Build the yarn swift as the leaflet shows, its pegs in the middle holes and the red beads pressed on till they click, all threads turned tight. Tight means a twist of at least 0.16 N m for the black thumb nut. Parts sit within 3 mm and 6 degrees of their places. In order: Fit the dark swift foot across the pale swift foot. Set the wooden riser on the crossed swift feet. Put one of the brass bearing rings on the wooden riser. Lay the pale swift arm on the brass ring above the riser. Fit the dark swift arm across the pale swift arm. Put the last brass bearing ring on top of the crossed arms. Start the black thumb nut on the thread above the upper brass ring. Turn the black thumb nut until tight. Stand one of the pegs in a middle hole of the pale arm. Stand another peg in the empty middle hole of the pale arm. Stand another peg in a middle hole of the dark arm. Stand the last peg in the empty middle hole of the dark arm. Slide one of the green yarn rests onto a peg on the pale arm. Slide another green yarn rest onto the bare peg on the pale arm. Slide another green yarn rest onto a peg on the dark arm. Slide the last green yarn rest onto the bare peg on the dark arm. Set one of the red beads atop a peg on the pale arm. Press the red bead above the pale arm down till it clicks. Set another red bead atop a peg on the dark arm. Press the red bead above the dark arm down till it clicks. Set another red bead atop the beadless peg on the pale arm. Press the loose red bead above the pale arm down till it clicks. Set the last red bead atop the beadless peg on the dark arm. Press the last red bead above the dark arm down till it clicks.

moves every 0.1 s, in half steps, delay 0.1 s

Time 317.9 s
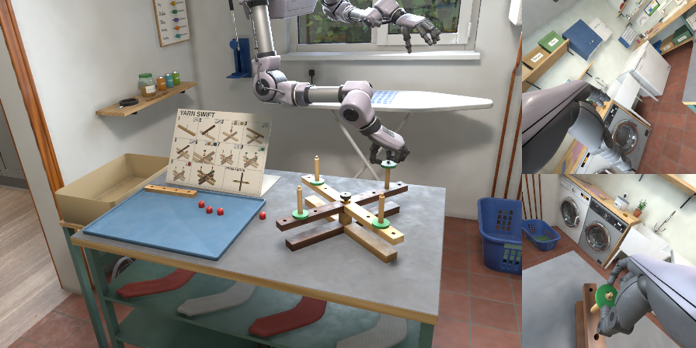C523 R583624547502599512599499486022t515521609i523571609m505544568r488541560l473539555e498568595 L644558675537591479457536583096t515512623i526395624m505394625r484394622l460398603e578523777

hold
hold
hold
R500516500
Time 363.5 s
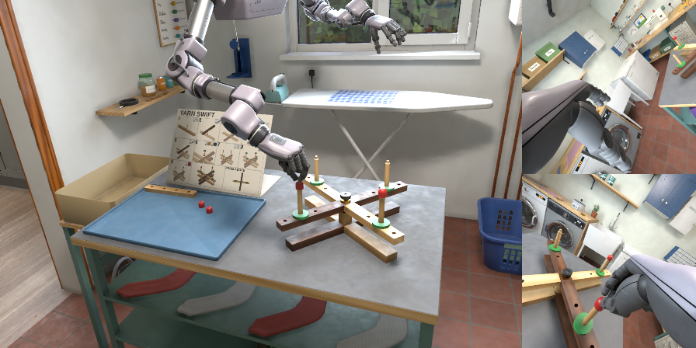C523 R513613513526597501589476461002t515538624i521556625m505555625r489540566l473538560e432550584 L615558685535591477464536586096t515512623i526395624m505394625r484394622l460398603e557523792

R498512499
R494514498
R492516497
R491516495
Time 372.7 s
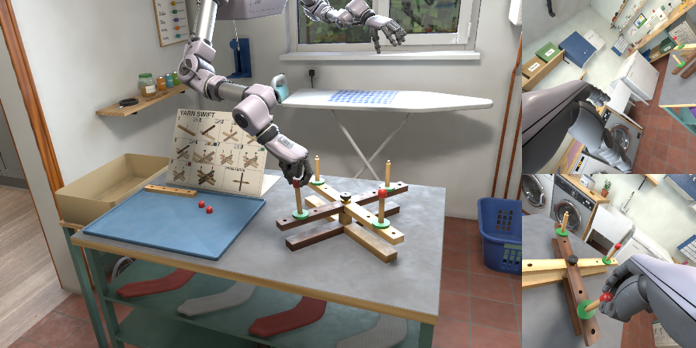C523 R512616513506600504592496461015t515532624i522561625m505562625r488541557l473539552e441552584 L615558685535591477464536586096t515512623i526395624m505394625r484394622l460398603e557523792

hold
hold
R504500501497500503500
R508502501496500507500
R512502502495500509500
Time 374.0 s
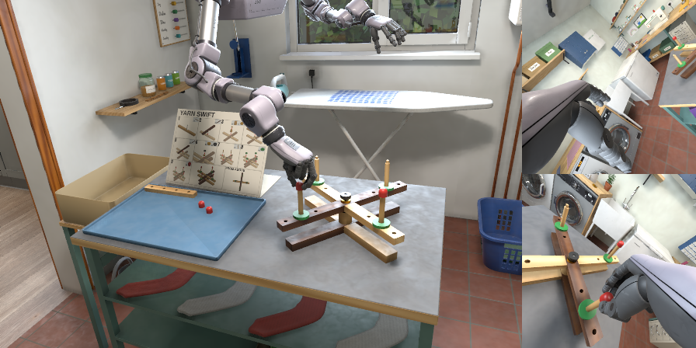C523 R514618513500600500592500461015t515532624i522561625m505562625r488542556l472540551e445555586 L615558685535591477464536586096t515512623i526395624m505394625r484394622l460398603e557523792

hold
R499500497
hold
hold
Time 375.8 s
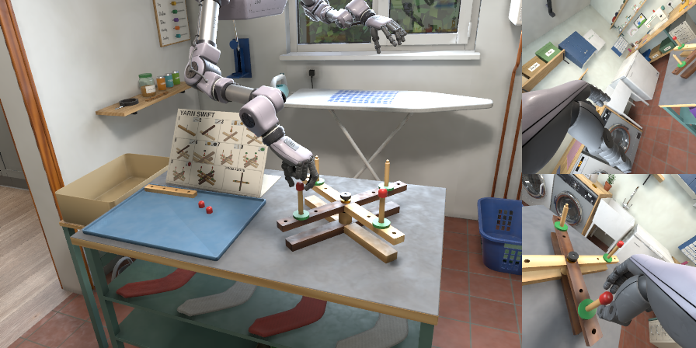C523 R514618513501600500592500461030t515524624i522570625m505570626r489540563l473538557e445555585 L615558685535591477464536586096t515512623i526395624m505394625r484394622l460398603e557523792

hold
hold
R500478500t500499500i500501500
R497456503500498500500
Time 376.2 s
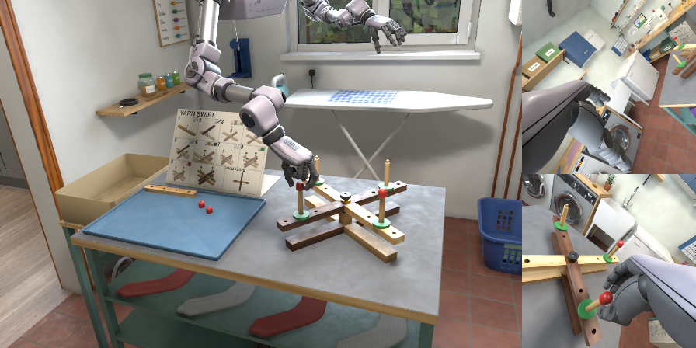C523 R514618513501600500592500461031t515524624i523570625m505570626r489540566l473538559e445555585 L615558685535591477464536586096t515512623i526395624m505394625r484394622l460398603e557523792

R478450514500492500500
R456460529500486500500
R431478548500476500500
R417492558500470500500
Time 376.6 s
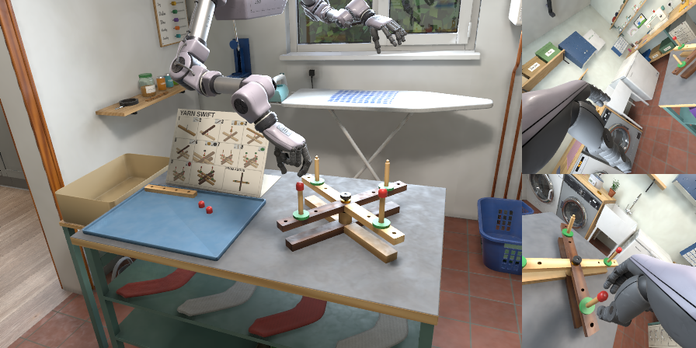C523 R508609517500600499595499468032t515523624i523571625m505570626r489540566l473538559e435551584 L615558685535591477464536586096t515512623i526395624m505394625r484394622l460398603e557523792

R406500563502466501500
R408504564502468501500
R411514562503468499500
R411528562503466499500
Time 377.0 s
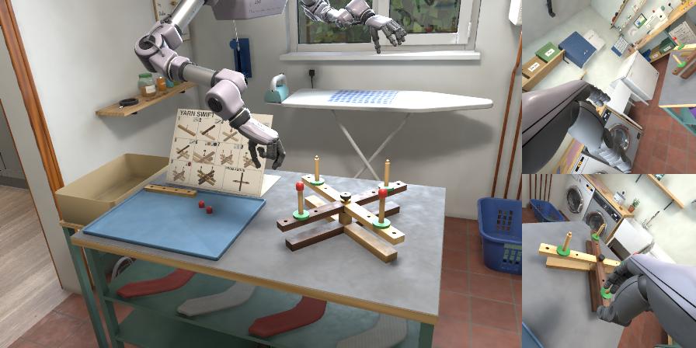C523 R490609530500600499600500491032t515523624i523571625m505570626r489540566l473538559e411535582 L615558685535591476464536586096t515512623i526395624m505394625r484394622l460398603e557523792

R420546555502466501500
R425558552500468500500
R425566552500468500500
R424564548502468501500
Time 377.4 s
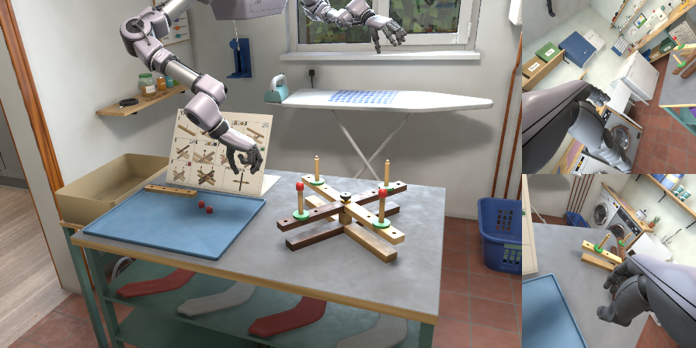C523 R473619541501600499599500514032t515523624i523571625m505570626r489540566l473538559e402522580 L615558685535591477464536586096t515512623i526395624m505394625r484394622l460398603e557523792

R428566549502468501500
R427566551500468500500
R425568552500466500500
R425566550500466500500
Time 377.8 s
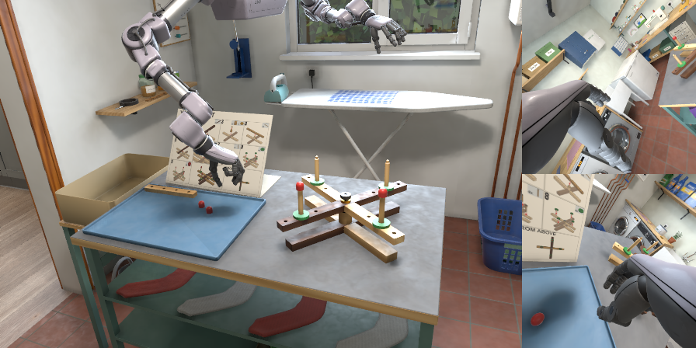C523 R458632552501600500593499536032t515523624i523571625m505570626r489540566l473538559e401528586 L615558685535591477464536586096t515512623i526395624m505394625r484394622l460398603e557523792

R430564550499468502500
R433560547499470502500
R445548536501476503500
R462536525502482501500
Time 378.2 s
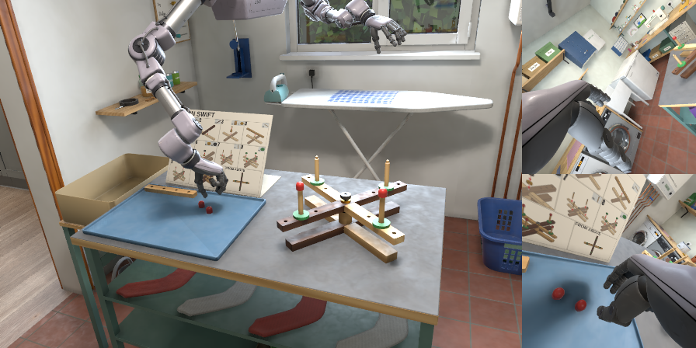C523 R443645562501600500583499556032t515523624i523571625m505570626r489540566l473538559e403536593 L615558685535591477464536586096t515512623i526395624m505394625r484394622l460398603e557523792

R478520516
hold
R498500499499500502500
hold
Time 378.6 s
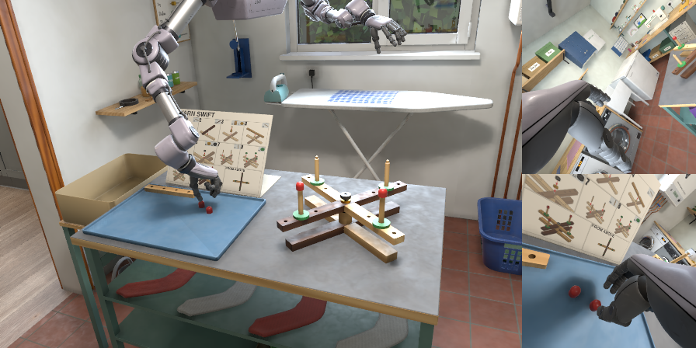C523 R439649564501600500579499561032t515523624i523571625m505570626r489540566l473538559e404539595 L615558685535591477464536586096t515512623i526395624m505394625r484394622l460398603e557523792

hold
hold
hold
R501518498
R501536498
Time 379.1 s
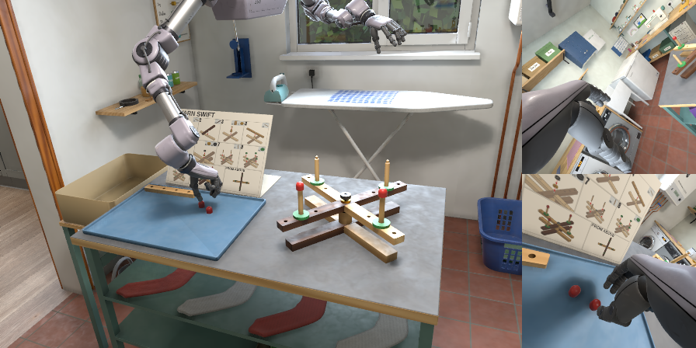C523 R439649564500600500579500561032t515523624i523571625m505570626r489540566l473538559e404539595 L615558685535591477464536586096t515512623i526395624m505394625r484394622l460398603e557523792

R503546499
R501544498
R501538498
R500528500
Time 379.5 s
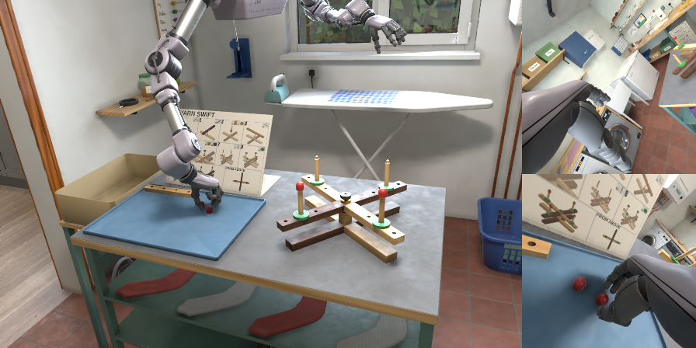C523 R440658564501600500579499561032t515523624i523571625m505570626r489540566l473538559e413547596 L615558685535591477464536586096t515512623i526395624m505394625r484394622l460398603e557523792

R500516500
hold
R500500500
hold
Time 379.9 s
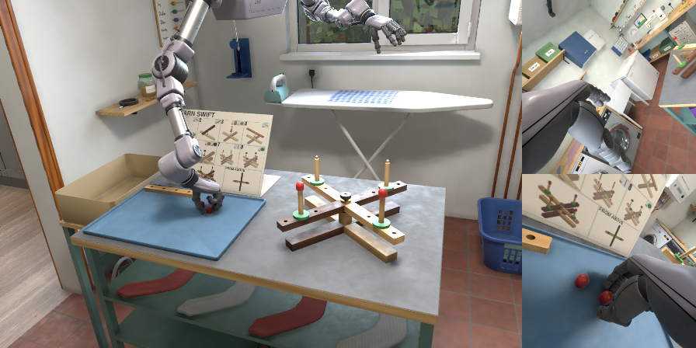C523 R440661564500600500579499561032t515523624i523571625m505570626r489540566l473538559e418550596 L615558685535591477464536586096t515512623i526395624m505394625r484394622l460398603e557523792

Rt500502500i500498500m500498500
Rt500506500i499494500m500495500
Rm500495500
Rt500505500i499494500m500494500
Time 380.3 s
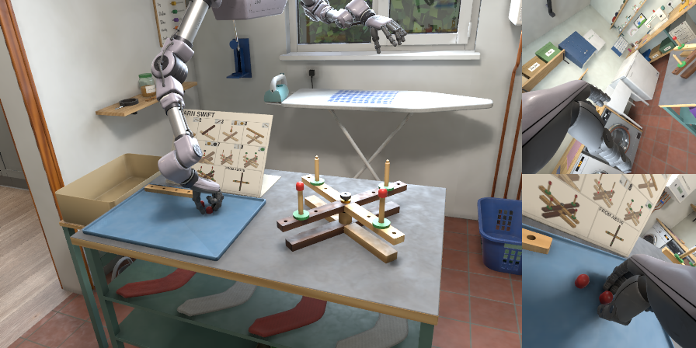C523 R440661564500600500579500561025t515527624i522567626m505567626r489540566l473538559e418550596 L615558685535591477464536586096t515512623i526395624m505394625r484394622l460398603e557523792

Rt500504500i499494500m500494500
Rt500504500
Rt500502499i500498499m500499499
Rt501507497i500497498m500497498r500500498l500500499
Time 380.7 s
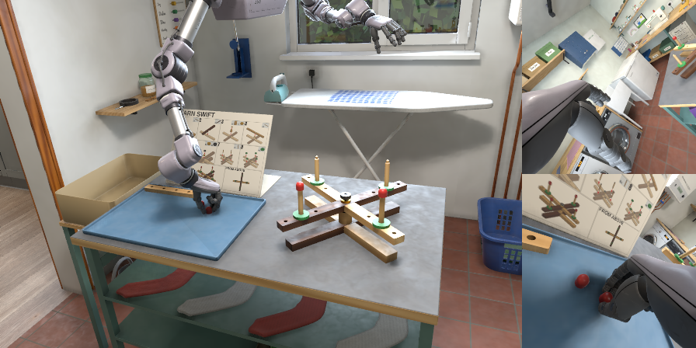C523 R440661564500600500579500561017t515530625i522562626m505562626r489540566l473538559e418550596 L615558685535591477464536586096t515512623i526395624m505394625r484394622l460398603e557523792

Rt501513496i500495498m500495497r500500497l500500497
Rt501514496i499493498m500494498r500500497
R500496500r500500497l500500498
R500478500m500494498r500500497l500500498
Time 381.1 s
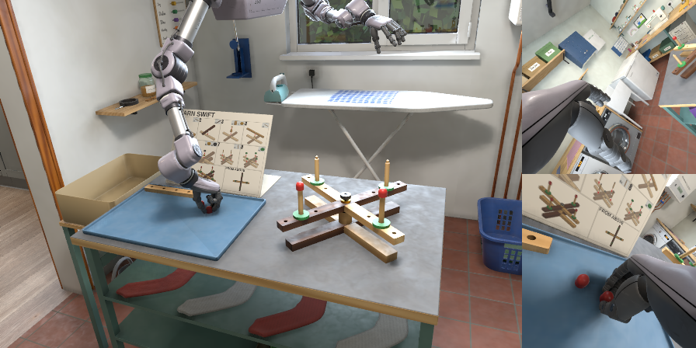C523 R440661564500600500579500561014t515532624i522562625m505561625r489540563l473538556e418550596 L615558685535591477464536586096t515512623i526395624m505394625r484394622l460398603e557523792

R503458499r500500497l500500498
R519444500r500500497l500500498
R544440500
R571444501r500501497l500501498
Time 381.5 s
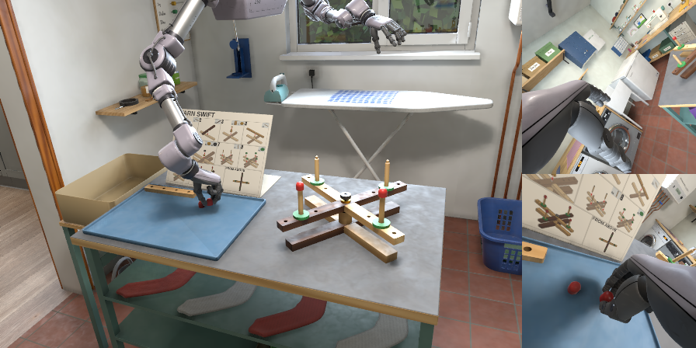C523 R441654564500600500579500561014t515532624i522561625m505561625r489540560l473538554e409544597 L615558685535591477464536586096t515512623i526395624m505394625r484394622l460398603e557523792

R589450501
R597454502
R599454500r500501499l500501499
R597454502
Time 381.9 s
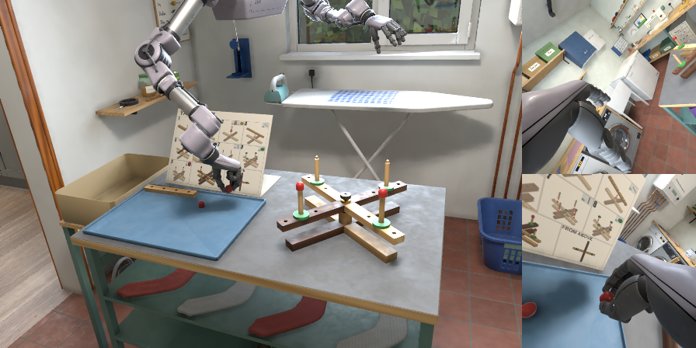C523 R461641564500600500579500561014t515532624i522561625m505561625r488541557l473539552e406541596 L615558685535591477464536586096t515512623i526395624m505394625r484394622l460398603e557523792

R597454502
R599452500r500501500l500501499
R597454500
R599452500
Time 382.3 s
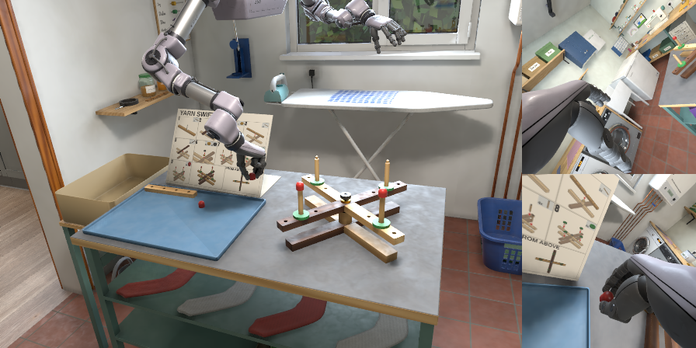C523 R481632564500600500579500561014t515532624i522561625m505561625r488543556l472540551e411546597 L615558685535591477464536586096t515512623i526395624m505394625r484394622l460398603e557523792

R601452501
R597454502
R597454502
R599452500
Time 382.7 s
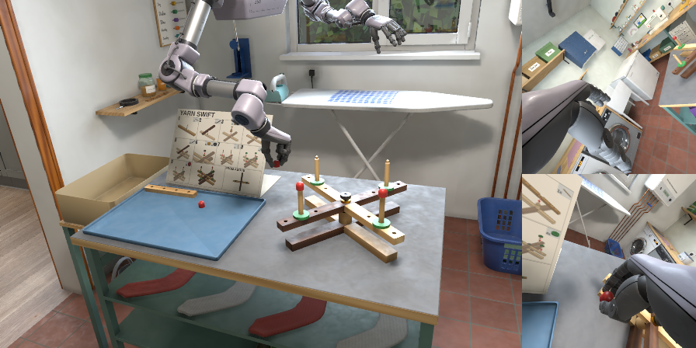C523 R499623564500600500579500561014t515532624i522561625m505561625r488543556l472540551e423554598 L615558685535591477464536586096t515512623i526395624m505394625r484394622l460398603e557523792

R599452500
R595456501
R590458502
R574464500
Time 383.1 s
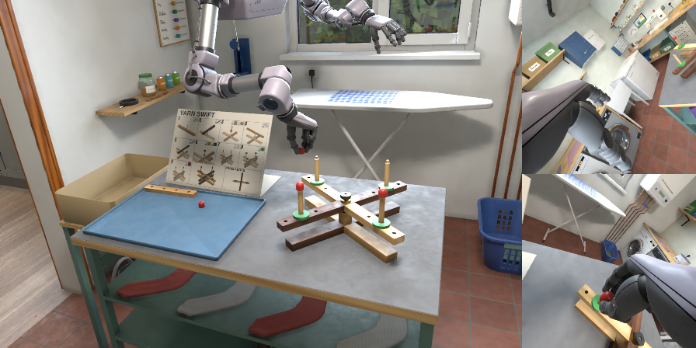C523 R521612565500600500579500561014t515532624i522561625m505561625r488543556l472540551e441562600 L615558685535591477464536586096t515512623i526395624m505394625r484394622l460398603e557523792

R551474501
R525488500
R511496499
hold
